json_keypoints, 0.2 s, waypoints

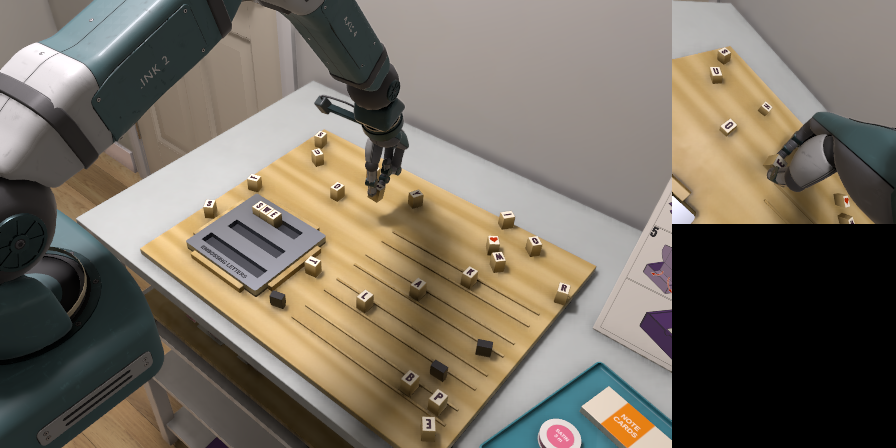R 666 71 893, -29 -2 -96, 95 8 -29, 6, tips 16 31 125, 16 61 126, 6 44 69. Base. Camera -41 -484 1627, 54 50 -68, 67 -74 -1
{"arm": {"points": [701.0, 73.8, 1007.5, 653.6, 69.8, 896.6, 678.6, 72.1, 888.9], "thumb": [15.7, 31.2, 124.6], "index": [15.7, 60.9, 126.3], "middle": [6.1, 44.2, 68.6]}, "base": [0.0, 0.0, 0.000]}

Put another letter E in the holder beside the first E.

{"arm": {"points": [675.7, 67.4, 1004.8, 626.4, 92.7, 897.9, 644.5, 88.6, 890.5], "thumb": [16.3, 36.2, 123.4], "index": [16.5, 55.0, 124.8], "middle": [6.0, 44.1, 68.3]}}
